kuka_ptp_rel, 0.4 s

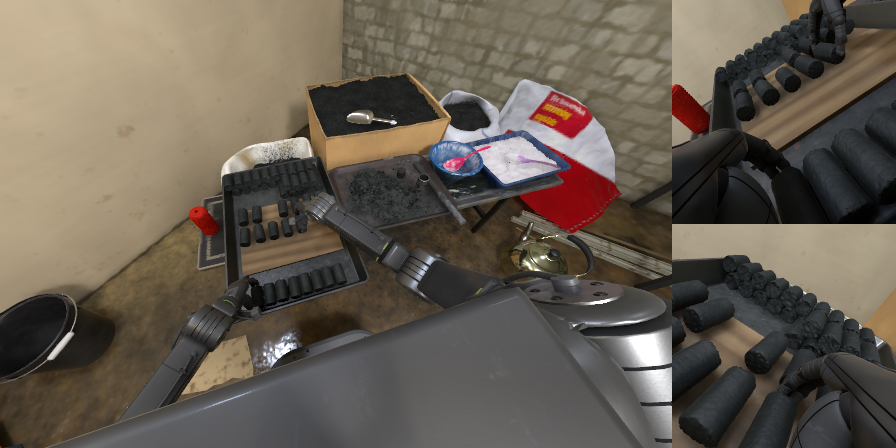R joints 27 11 -40 78 14 -54 41, 567 -30 41, -1 26 -97, 100 5 0, 59, tips 13 3 104, 20 75 106, 6 75 105, -8 34 55, -18 33 49. L joints -13 37 -31 122 3 -55 53, 357 148 33, 0 -21 -98, -100 0 0, 63, tips 13 -2 105, 20 -77 106, 6 -77 106, -8 -35 47, -19 -35 43. Torso joints 475. Base. Camera 119 -20 683, 53 -16 -84, -29 -96 0

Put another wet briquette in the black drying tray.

R: PTP_REL {A1 -2.02, A2 4.19, A3 0.93, A4 8.94, A5 0.18, A6 -5.85, A7 0.69}
R: GRIP(43.0)
R: SET_thumb({thumb_x 0.2, thumb_y 2.1, thumb_z -0.9})
R: SET_index({index_x -0.2, index_y -2.1, index_z -0.7})
R: SET_middle({middle_x 0.8, middle_y -2.5, middle_z 0.0})
R: SET_ring({ring_x 0.1, ring_y -0.1, ring_z -2.6})
R: SET_little({little_x 1.1, little_y 0.0, little_z -1.5})
L: PTP_REL {A1 2.14, A2 0.83, A3 0.46, A4 3.59, A5 2.00, A6 -4.90, A7 -1.03}
L: GRIP(74.9)
L: SET_thumb({thumb_x 0.0, thumb_y 5.6, thumb_z 0.2})
L: SET_index({index_x 0.1, index_y -3.4, index_z 0.0})
L: SET_middle({middle_x 0.0, middle_y -4.4, middle_z 0.0})
L: SET_ring({ring_x 0.1, ring_y 0.6, ring_z 6.8})
L: SET_little({little_x 0.6, little_y 1.4, little_z 5.3})
